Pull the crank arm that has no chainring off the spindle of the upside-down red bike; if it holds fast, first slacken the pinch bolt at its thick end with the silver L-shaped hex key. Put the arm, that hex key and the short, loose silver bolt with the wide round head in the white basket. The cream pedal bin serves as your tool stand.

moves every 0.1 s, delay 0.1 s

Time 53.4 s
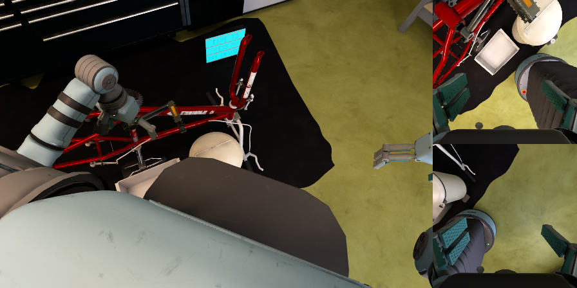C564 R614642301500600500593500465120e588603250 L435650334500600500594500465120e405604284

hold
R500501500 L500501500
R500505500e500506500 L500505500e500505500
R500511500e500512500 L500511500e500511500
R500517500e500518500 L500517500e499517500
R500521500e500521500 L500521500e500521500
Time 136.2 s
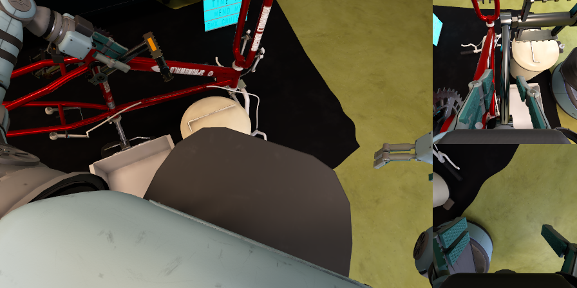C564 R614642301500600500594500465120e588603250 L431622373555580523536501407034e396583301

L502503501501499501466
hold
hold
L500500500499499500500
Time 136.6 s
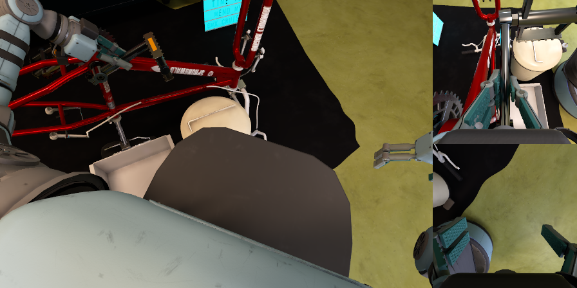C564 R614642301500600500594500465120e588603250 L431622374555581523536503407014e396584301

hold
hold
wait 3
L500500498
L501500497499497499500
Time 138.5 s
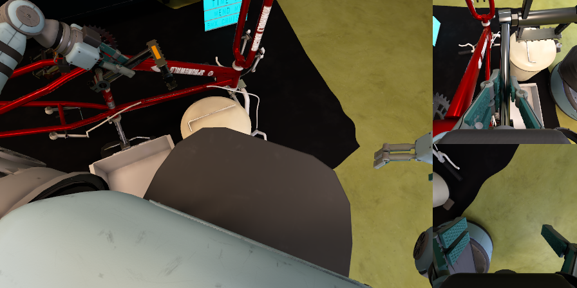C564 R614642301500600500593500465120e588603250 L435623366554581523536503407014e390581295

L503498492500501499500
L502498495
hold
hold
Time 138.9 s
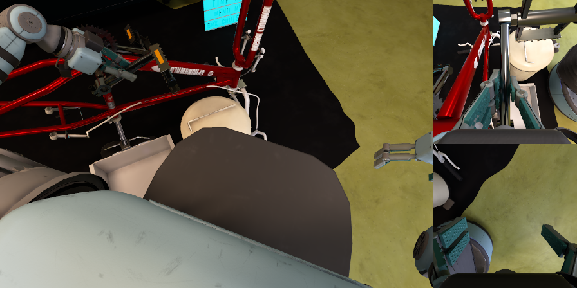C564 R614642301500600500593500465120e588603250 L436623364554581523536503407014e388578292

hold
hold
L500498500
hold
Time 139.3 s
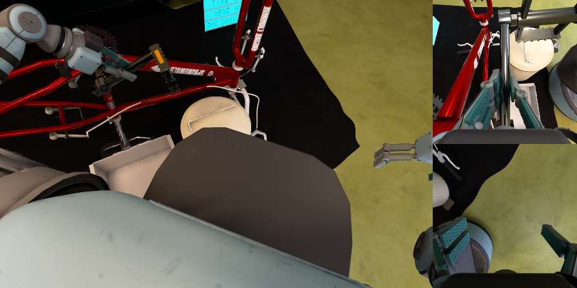C564 R614642301500600500593500465120e588603250 L436623364554581523536503407014e388578292

hold
hold
hold
hold
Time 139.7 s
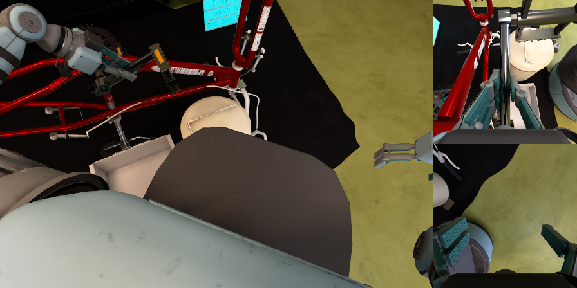C564 R614642301500600500594500465120e588603250 L436623364554581523536503407014e388578293

hold
hold
hold
hold
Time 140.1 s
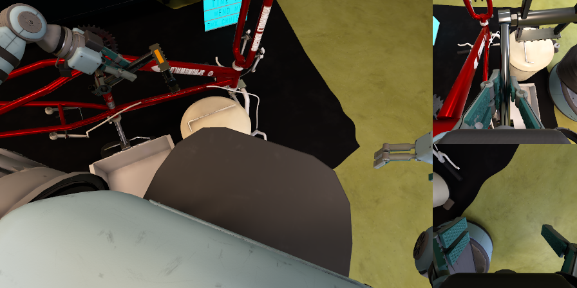C564 R614642301500600500594500465120e588603250 L436623364554581523536503407014e388578293

hold
hold
hold
hold
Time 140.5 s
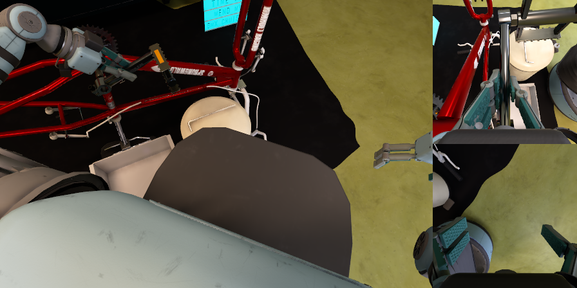C564 R614642301500600500594500465120e588603250 L436623364554581523536503407014e388578293

hold
hold
hold
hold
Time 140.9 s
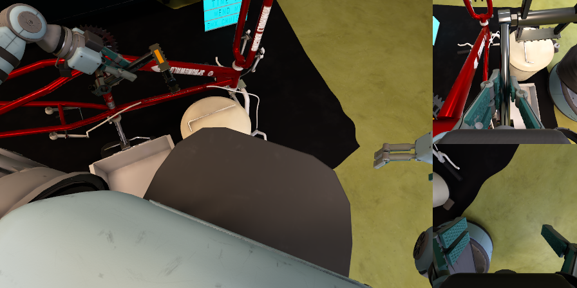C564 R614642301500600500594500465120e588603250 L436623364554581523536503407014e388578293

hold
hold
hold
hold
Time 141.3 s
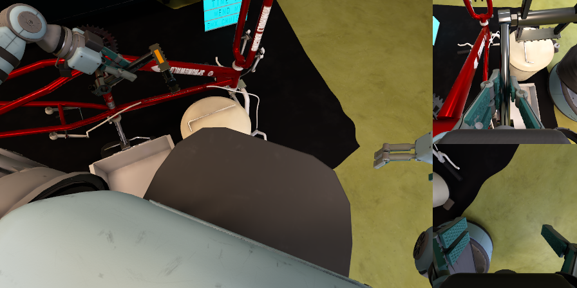C564 R614642301500600500594500465120e588603250 L436623364554581523536503407014e388578293

hold
hold
hold
hold
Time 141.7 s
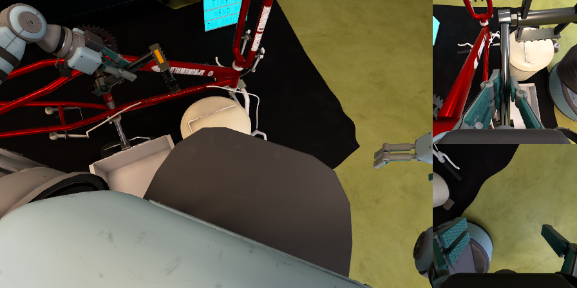C564 R614642301500600500594500465120e588603250 L436623364554581523536503407014e388578293

hold
hold
L500499499499499499500
L502505497496494498500
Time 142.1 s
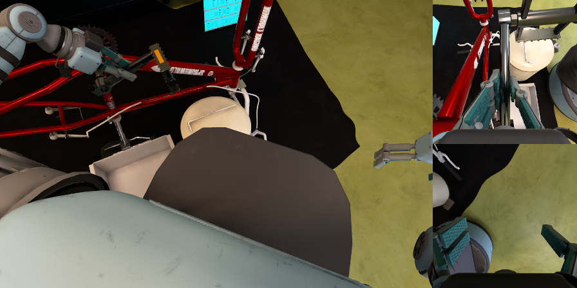C564 R614642301500600500594500465120e588603250 L436623364554581523536503407014e388578293

L503511494493489498500
L504518491490483497500
L505523489488478495500
L505526488487476495500
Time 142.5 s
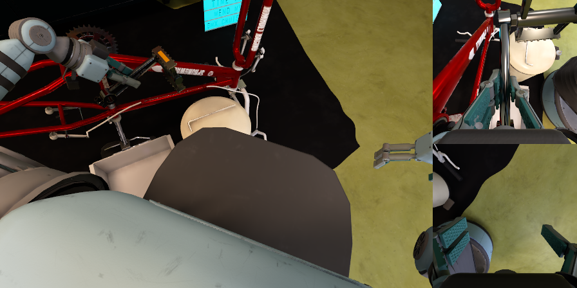C564 R614642301500600500594500465120e588603250 L437629361551582525555491417014e388580291

L503525488487477495500
L503526487488476494500
L502526487489476494500
L501526487489476494500
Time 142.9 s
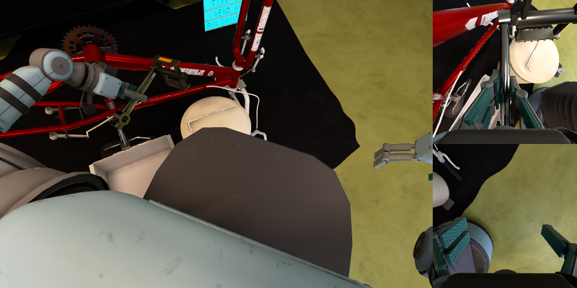C564 R614642301500600500594500465120e588603250 L439641356547583529580473446014e388585285

L500526488489476494500
L499526488490476494500
L498525487491476494500
L497526487491475494500
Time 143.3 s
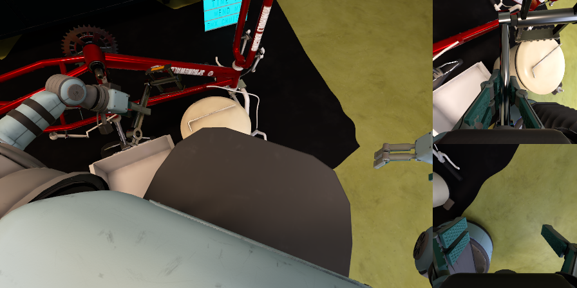C564 R614642301500600500594500465120e588603250 L438655351542585533591459490014e391594278

L496526487491475494500
L496526487492474493500
L496526486492475494500
L496526486492475494500
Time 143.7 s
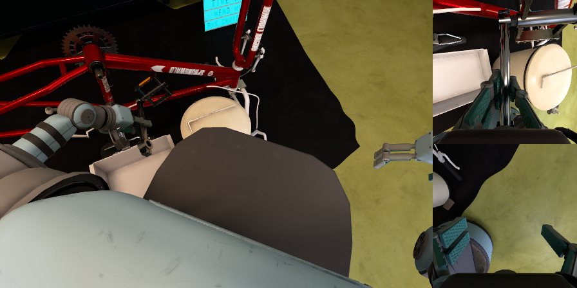C564 R614642301500600500594500465120e588603250 L436667345536586537582452531014e395600271

L495525487493475494500
L494526486493474494500
L495526486493474494500
L494526486493474494500
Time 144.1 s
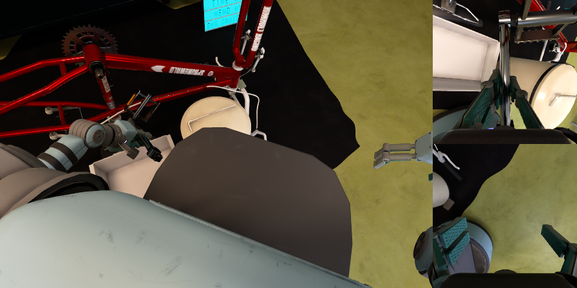C564 R614642301500600500594500465120e588603250 L434678340530587539562452561014e399604266

L494525486494474495500
L493526486494474495500
L493526486494474495500
L494525487493474496500
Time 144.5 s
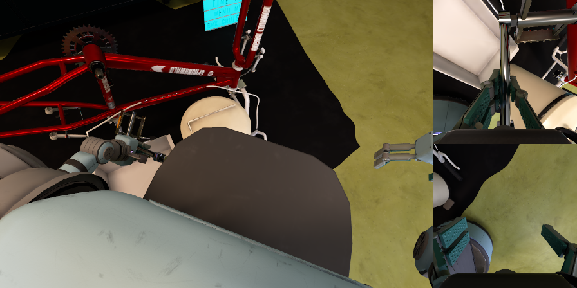C564 R614642301500600500594500465120e588603250 L432690335522589540528455585014e405609261

L493525487493474496500
L493524487494474496500
L493524486495474497500
L494525486494474497500
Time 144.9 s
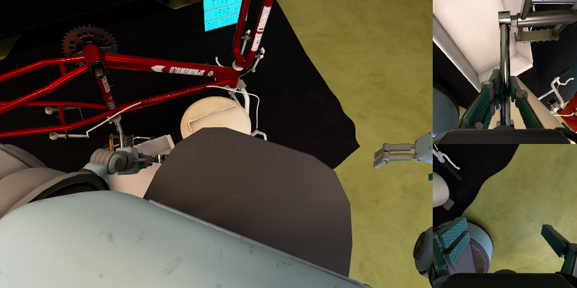C564 R614642301500600500594500465120e588603250 L429701329513592536489465593014e412614260

L494524486494474497500
L494523486495473498500
L494525486495474498500
L495532490496481499500
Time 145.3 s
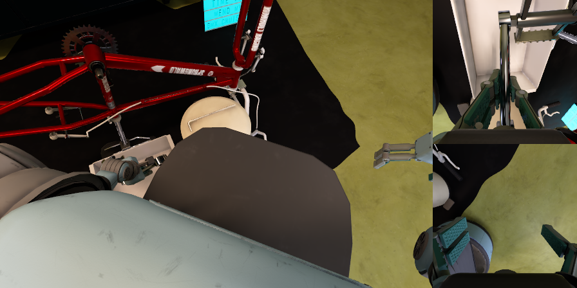C564 R614642301500600500594500465120e588603250 L427713323504595531451475584014e419617261

L496539495497488500500
L499532497
L500520498
L498509500e518494536
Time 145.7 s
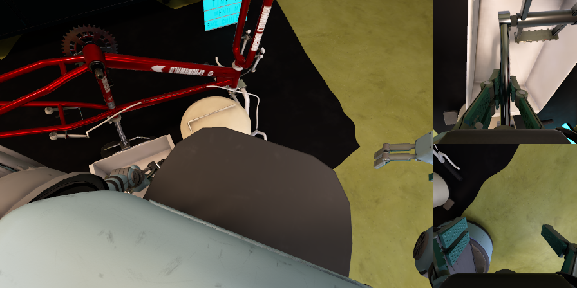C564 R614642301500600500594500465120e588603250 L426727321502596529439479576014e430619274

L497503501499499502500
hold
hold
L499500500
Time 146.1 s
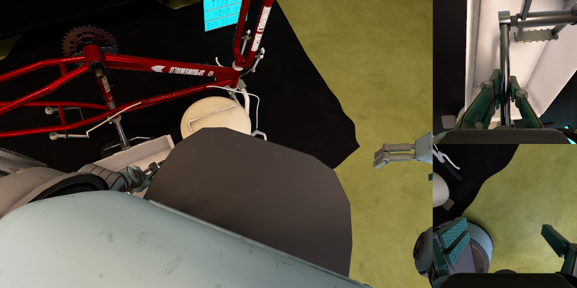C564 R614642301500600500594500465120e588603250 L426729321501596528438479576014e434618283

hold
L499500500500500501530
hold
hold
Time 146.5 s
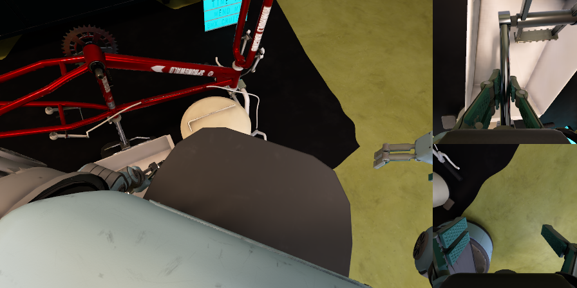C564 R614642301500600500594500465120e588603250 L426729321500596528439479576018e434618283

hold
hold
hold
hold
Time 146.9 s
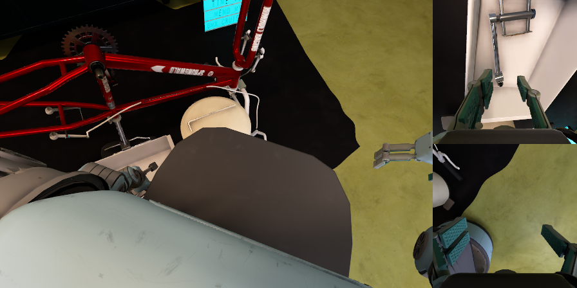C564 R614642301500600500594500465120e588603250 L426729321500596528439478576044e434618284

hold
hold
L503495505501509499500
L505490511501518499500
L507484514501526499500
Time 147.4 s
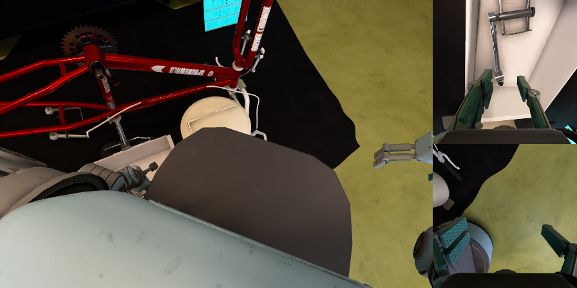C564 R614642301500600500594500465120e588603250 L426728322502596528442478579044e433618282

L510479517502531498500
L512474517502534497500
L512471517503535497500
L513469516503536498500
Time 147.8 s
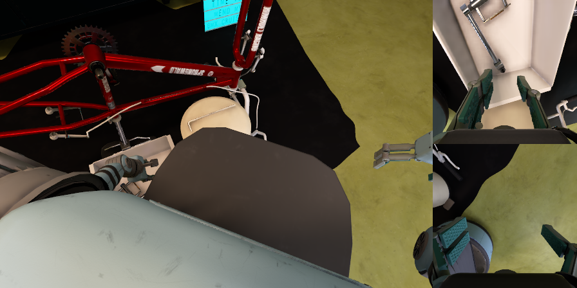C564 R614642301500600500594500465120e588603250 L431718330517595526485477596044e424617276

L514468515504535498500
L514467514504535497500
L514467513504535497500
L515466512504535498500
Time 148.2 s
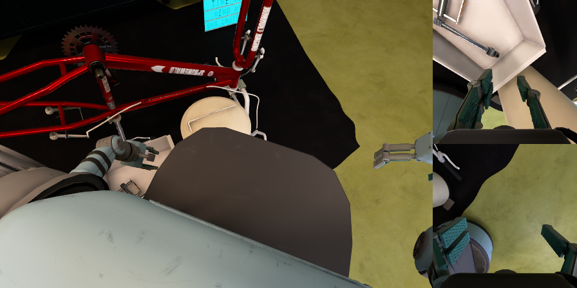C564 R614642301500600500594500465120e588603250 L436704336530593519534471590044e418614278

L515466512504535499500
L516466512504535499500
L517467512504535499500
L518468512504536499500
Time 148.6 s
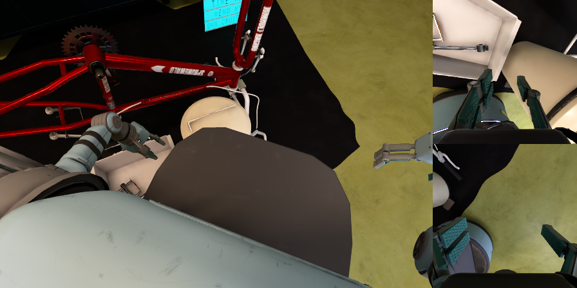C564 R614642301500600500594500465120e588603250 L442690341537593507572466560044e416612283

L519469511504536499500
L520470511505535500500
L520472512505534501500
L522473512505535501500
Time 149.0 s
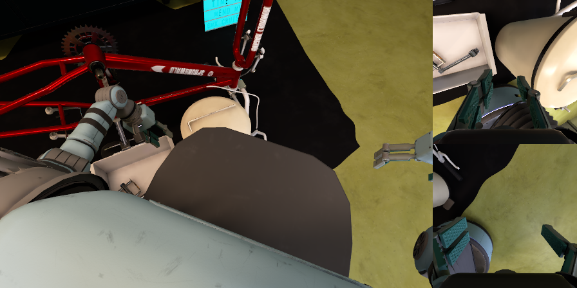C564 R614642301500600500594500465120e588603250 L450677346537593495592464514044e422611292

L524475512505535502500
L525477512506534503500
L526479513506534503500
L527481513506534503500
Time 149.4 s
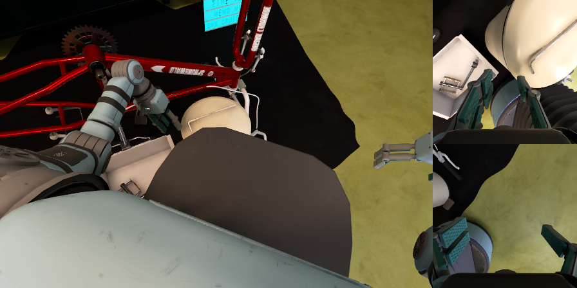C564 R614642301500600500594500465120e588603250 L459668350530595487590467471044e430610299

L529483513507534504500
L528486512507532504500
L526488511507529504500
L522490509506523504500
